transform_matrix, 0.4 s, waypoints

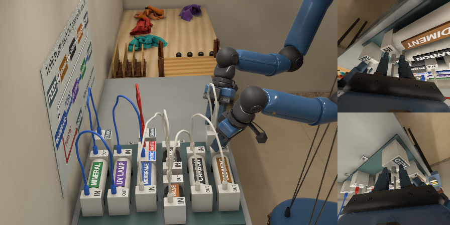R 585 44 98, 31 39 -87, -77 64 1, 29. L 605 176 97, 28 -41 -87, 82 58 -1, 29. Base. Camera 969 1288 848, -16 -86 -48, -98 20 -3
right matrix: -0.559 -0.769 0.310 0.585 -0.663 0.639 0.390 0.044 -0.498 0.012 -0.867 0.098; gripper: 0.029
left matrix: -0.505 0.817 0.280 0.605 0.705 0.577 -0.412 0.176 -0.498 -0.010 -0.867 0.097; gripper: 0.029
base: 0.000 0.000 0.000

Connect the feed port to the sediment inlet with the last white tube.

right matrix: -0.560 -0.769 0.308 0.546 -0.664 0.639 0.390 0.004 -0.497 0.013 -0.868 0.123
left matrix: -0.503 0.816 0.286 0.569 0.705 0.579 -0.411 0.222 -0.501 -0.005 -0.866 0.125
